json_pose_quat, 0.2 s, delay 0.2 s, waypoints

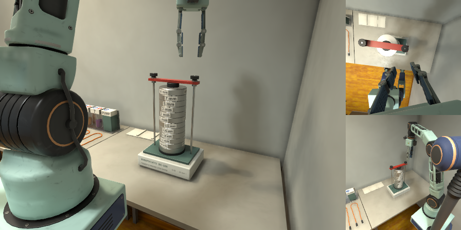R 460 -134 479, 1 0 -100, 29 -96 1, 48. Base. Camera -173 -297 465, 90 31 -31, 33 -94 2
{"arm": {"position": [0.460, -0.134, 0.479], "rotation": [0.003, 0.989, 0.145, 0.002], "gripper": 0.048}, "base": [0.000, 0.000, 0.000]}

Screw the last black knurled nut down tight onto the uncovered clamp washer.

{"arm": {"position": [0.450, -0.133, 0.486], "rotation": [0.000, 0.984, 0.181, -0.001]}}
